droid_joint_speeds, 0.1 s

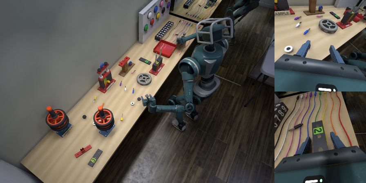R joints 70 43 -104 83 -154 90 124, 547 -412 18, 35 -77 -54, -91 -42 1, 66. L joints -43 27 68 98 111 -84 103, 218 533 99, 78 -44 -45, -49 -87 1, 66. Torso joints 370. Base. Camera -448 1243 1521, 43 -39 -81, -68 -73 -1

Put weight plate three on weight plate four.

[-0.01, 0.00, 0.00, 0.00, -0.01, -0.01, 0.01, 0.74, 0.00, 0.00, 0.00, 0.00, 0.00, 0.00, 0.00, 0.40, 0.000, 0.000, 0.000, 0.00]
